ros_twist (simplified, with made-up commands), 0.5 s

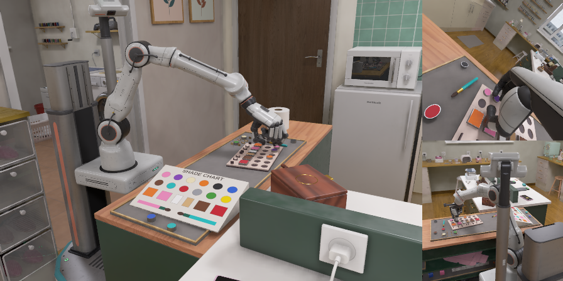R 709 205 32, 1 1 -100, 100 4 1, 15, tips 24 41 155, 25 92 157, 9 62 104, -14 58 89, -31 56 81. Base. Camera 1099 -1122 535, -42 85 -33, 90 43 -4

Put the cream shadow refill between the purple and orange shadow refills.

twist: {linear: {x: -0.173, y: 0.125, z: 0.000}, angular: {x: 0.00, y: 0.00, z: -0.20}}
gripper: {position: 0.016}
thumb: {thumb_x: 0.000, thumb_y: 0.000, thumb_z: 0.000}
index: {index_x: 0.000, index_y: 0.000, index_z: 0.000}
middle: {middle_x: 0.000, middle_y: 0.000, middle_z: 0.000}
ring: {ring_x: 0.000, ring_y: 0.000, ring_z: 0.005}
little: {little_x: 0.001, little_y: 0.000, little_z: 0.005}
cmd_vel: {linear: {x: 0.000, y: 0.000}, angular: {z: 0.000}}
